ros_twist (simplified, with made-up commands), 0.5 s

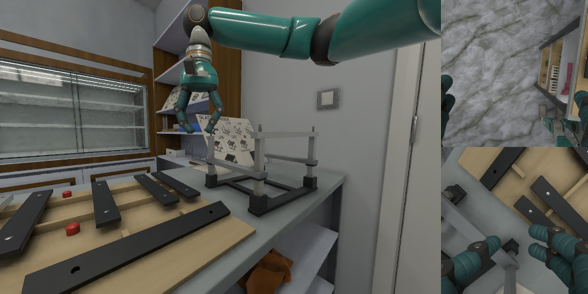R 473 -306 195, 1 0 -100, 76 65 1, 29, tips 0 -23 145, 12 23 146, -12 23 146. L 510 465 355, 26 0 -96, -1 -100 0, 126, tips 0 75 145, 12 -74 147, -12 -74 147. Base. Head -46 6. Camera 168 -66 185, 69 -71 -10, -72 -70 0

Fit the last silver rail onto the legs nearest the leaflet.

right_twist: {linear: {x: 0.120, y: 0.122, z: -0.101}, angular: {x: 0.00, y: 0.02, z: 0.70}}
right_gripper: {position: 0.029}
right_thumb: {thumb_x: 0.000, thumb_y: 0.000, thumb_z: 0.000}
right_index: {index_x: 0.000, index_y: 0.000, index_z: 0.000}
right_middle: {middle_x: 0.000, middle_y: 0.000, middle_z: 0.000}
left_twist: {linear: {x: 0.000, y: 0.000, z: 0.000}, angular: {x: 0.00, y: 0.00, z: 0.00}}
left_gripper: {position: 0.126}
left_thumb: {thumb_x: 0.000, thumb_y: 0.000, thumb_z: 0.000}
left_index: {index_x: 0.000, index_y: 0.000, index_z: 0.000}
left_middle: {middle_x: 0.000, middle_y: 0.000, middle_z: 0.000}
cmd_vel: {linear: {x: 0.000, y: 0.000}, angular: {z: 0.000}}
head: {pan: 0.00, tilt: 0.00}
